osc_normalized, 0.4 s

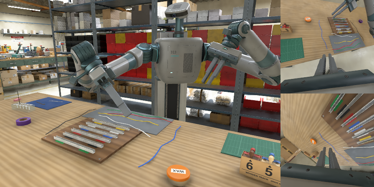R 743 -392 124, 36 55 -75, -93 13 -36, 13. L 582 -40 189, 13 -55 -82, -69 -65 33, 13. Camera 1369 -421 350, -96 11 -25, 12 99 -1

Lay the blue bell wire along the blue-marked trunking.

[0.251, 0.117, -0.153, -0.456, 0.032, 0.381, 0.80, 0.006, -0.238, -0.259, 0.340, 0.117, 0.103, 0.80]
